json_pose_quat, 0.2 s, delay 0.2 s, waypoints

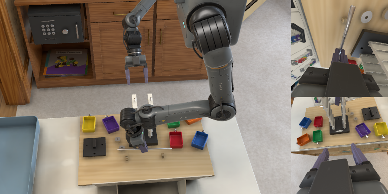R 244 -131 156, -5 71 -71, 100 7 0, 74. L 243 204 79, -30 0 -95, -3 -100 0, 7. Base. Camera 352 1223 1449, -8 -69 -72, -100 9 1
{"right": {"position": [0.244, -0.131, 0.156], "rotation": [0.279, -0.631, -0.674, -0.262], "gripper": 0.074}, "left": {"position": [0.243, 0.204, 0.079], "rotation": [0.000, 0.989, -0.016, -0.150], "gripper": 0.007}, "base": [0.000, 0.000, 0.000]}

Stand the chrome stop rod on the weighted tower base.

{"right": {"position": [0.243, -0.132, 0.156], "rotation": [0.276, -0.636, -0.671, -0.262]}, "left": {"position": [0.244, 0.202, 0.101], "rotation": [0.019, 0.994, -0.102, -0.027], "gripper": 0.000}}
